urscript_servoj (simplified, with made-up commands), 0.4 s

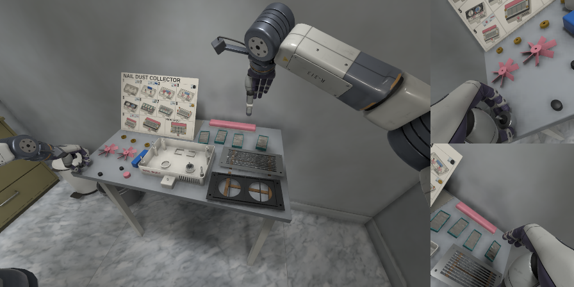R joints 101 11 -75 79 -117 94 -117, 625 21 301, 0 0 -100, 100 0 0, 96, tips 15 -12 123, 21 106 124, 4 106 125, -13 107 122, -28 104 102. L joints 55 94 -77 79 107 -33 -15, 458 667 22, 1 0 -100, -99 -13 -1, 24, tips 15 -27 124, 24 -65 125, 6 -66 125, -10 -40 59, -21 -39 54. Torso joints 600. Base. Head 13 40. Camera 133 19 541, 74 17 -65, 23 -97 0
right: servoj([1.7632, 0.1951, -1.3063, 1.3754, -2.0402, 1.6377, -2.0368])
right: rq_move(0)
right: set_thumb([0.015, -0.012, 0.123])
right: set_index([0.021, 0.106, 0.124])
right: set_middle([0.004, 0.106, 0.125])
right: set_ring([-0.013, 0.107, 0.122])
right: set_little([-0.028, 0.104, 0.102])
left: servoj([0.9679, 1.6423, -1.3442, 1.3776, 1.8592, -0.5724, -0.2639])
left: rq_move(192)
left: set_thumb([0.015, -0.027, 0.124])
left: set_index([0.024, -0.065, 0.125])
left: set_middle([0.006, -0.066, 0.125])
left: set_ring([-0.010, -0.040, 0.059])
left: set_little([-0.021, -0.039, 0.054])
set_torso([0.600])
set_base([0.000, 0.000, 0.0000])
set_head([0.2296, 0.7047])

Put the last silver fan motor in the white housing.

right: servoj([1.7631, 0.1967, -1.3059, 1.3778, -2.0401, 1.6381, -2.0360])
left: servoj([0.9942, 1.6733, -1.2893, 1.4098, 1.8174, -0.6492, -0.2239])
left: rq_move(230)
left: set_thumb([0.017, -0.048, 0.118])
left: set_index([0.022, -0.055, 0.122])
left: set_middle([0.005, -0.054, 0.121])
left: set_ring([-0.010, -0.041, 0.057])
left: set_little([-0.021, -0.041, 0.051])
